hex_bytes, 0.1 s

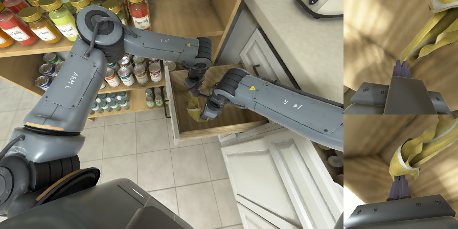R 163 556 206, -11 99 -6, 35 9 93, 3. L 121 567 381, 8 99 14, -83 14 -54, 3. Base. Head 31 69. Camera 1184, 0 93 36, 100 0 0

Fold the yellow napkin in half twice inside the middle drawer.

82E7EC7EE80D809734FEC7E47FE7DF80E7EA7E9FE0800800800800800
